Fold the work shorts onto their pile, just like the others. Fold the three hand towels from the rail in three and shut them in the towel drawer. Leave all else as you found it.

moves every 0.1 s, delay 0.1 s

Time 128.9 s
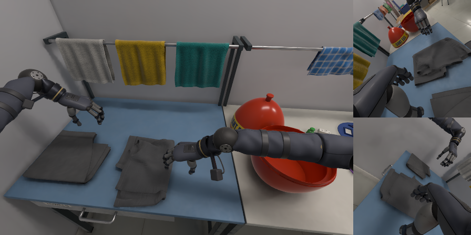C542 R503631320486599503403486518073t515503625i521591626m504592625r487592622l472593608e609573294 L413611361502600500401502488067t515494624i521412625m504412625r487411621l472412609e383571284 E500542

R491505496500499500500t500513500i500494500m500495500 L542509500500504500500i500501500m500501500l499496499e508503508
R491506496500499500500t500503500i500496500r500497500l500498501 L542510501500504501500t500498500i500501500r500502500l499498499e510503509
R492507496500499500500t500506500i500496500 L542511501500504501500t500499500m500502500l499497499
R492506496500498500500t500496499m500498500r500498500l499500500 L541512500500504500500t500498500i500501500m500501500l500501500
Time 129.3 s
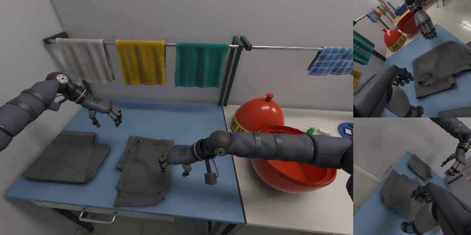C542 R500633318486599502402486517062t515511625i521587626m504589625r488588622l473588609e606575296 L429614362502600500400502493065t515493624i521414625m504413625r487413621l473412610e387573288 E500542

R493506496t500502500m500499500l500499500 L540512500500504500500t500499500m500501500
R493507496t500497500m500499500l500501500 L540513499501504501500l500501500
R493507496500499500500t500498500l500500499 L540514499501504501500
R493507497 L540514499500503502500
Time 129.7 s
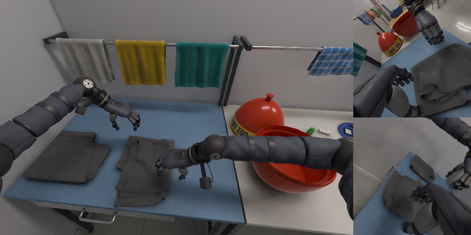C542 R496636316486599502402486515060t515511625i521585626m504586625r488586622l472588609e603577297 L449620362500600500400500500062t515491624i521415625m504414625r487414621l472413609e394577293 E500542

R493507497l500499500 L540516498500503502500e519504512
R494507497 L539518498500503502500
R495507497 L538520498500502503500
R494508496 L538522498501502503500
